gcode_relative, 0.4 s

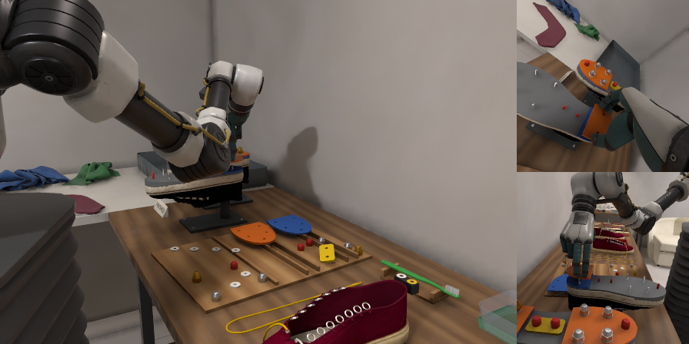R 616 -397 190, 0 0 -100, 93 37 0, 53, tips 14 15 125, 23 81 125, 6 84 125, -10 43 56, -22 41 51. Base. Camera -530 -368 418, 97 -10 -24, -10 -99 -1

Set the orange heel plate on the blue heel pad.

G91 G1 X0.5 Y-0.2 Z-3.9 A0.1 B0.1 C-0.5 S38.1
